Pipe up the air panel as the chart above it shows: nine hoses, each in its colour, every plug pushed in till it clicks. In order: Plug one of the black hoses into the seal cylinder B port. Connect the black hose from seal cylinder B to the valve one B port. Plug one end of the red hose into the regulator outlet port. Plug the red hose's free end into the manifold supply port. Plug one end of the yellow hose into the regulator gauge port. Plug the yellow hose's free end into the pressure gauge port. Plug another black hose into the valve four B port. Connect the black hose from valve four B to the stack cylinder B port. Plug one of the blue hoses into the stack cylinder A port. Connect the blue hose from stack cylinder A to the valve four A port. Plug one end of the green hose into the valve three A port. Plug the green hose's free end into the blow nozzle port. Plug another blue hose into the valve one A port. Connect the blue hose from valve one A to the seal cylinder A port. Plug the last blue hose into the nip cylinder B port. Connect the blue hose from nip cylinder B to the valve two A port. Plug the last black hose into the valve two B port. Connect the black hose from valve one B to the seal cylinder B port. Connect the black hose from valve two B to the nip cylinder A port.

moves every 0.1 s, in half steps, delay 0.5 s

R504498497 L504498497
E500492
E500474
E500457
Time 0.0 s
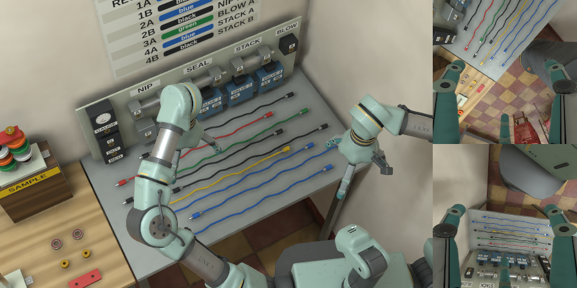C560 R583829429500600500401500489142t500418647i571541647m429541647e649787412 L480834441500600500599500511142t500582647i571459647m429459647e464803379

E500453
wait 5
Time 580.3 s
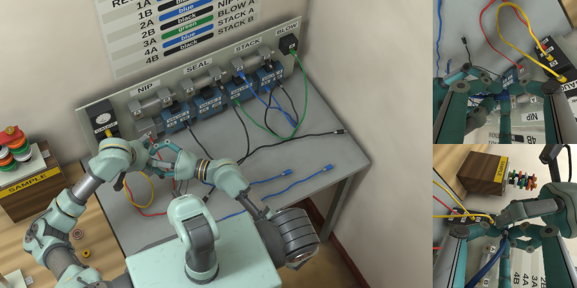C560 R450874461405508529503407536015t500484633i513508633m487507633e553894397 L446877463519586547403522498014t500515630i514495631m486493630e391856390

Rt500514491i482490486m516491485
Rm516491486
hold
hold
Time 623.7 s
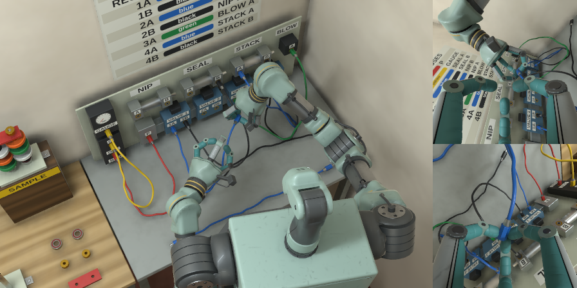C560 R514877498463592510426464557010t500482632i510507631m492506631e587853454 L502863468544500590566567468029t500523632i520489633m481489632e482898354

Le379470507
Le386466513
Le395464518
Le407464520
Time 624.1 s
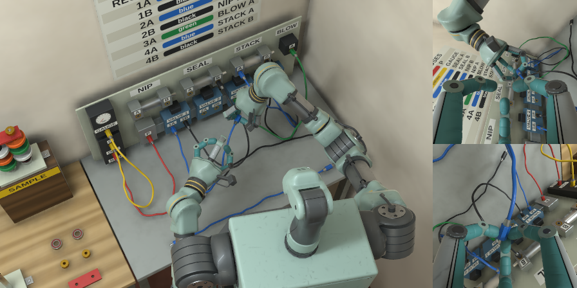C560 R514877498463592510426464557010t500482632i510507631m492506631e587853454 L503863468544500590566567468029t500523632i520489633m481489632e479897354

Le415462524
Le423462525
Le428460528
Le434460529
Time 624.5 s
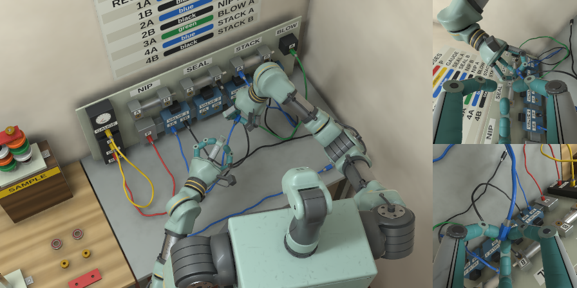C560 R513877498463592510426464557010t500482632i510507631m492506631e587852454 L502863468544500590566567468029t500523632i520489633m481489632e461894354

Le438460530
Le442460532
Le443458535
Le447456535
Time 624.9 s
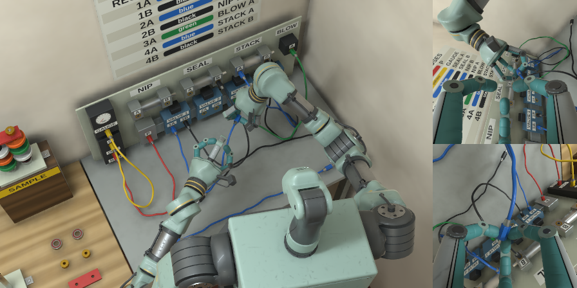C560 R513877498463592510426464557010t500482632i510507631m492506631e587852454 L503863468544500590566567468029t500523632i520489633m481489632e447888357

Ri498491496 L500496498
hold
hold
hold
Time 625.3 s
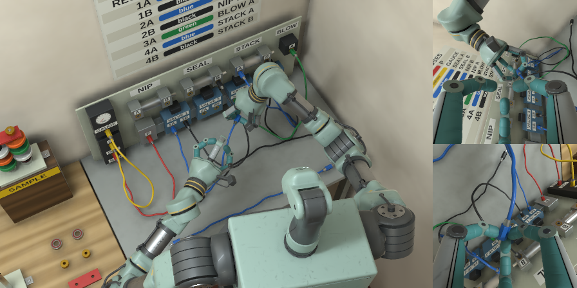C560 R513877498463592510426464557010t500482632i510507631m492506631e587852454 L503863468544500590566567468029t500523632i520489633m481489632e437882361

hold
hold
L507506507499500496500
L511518516495500491500
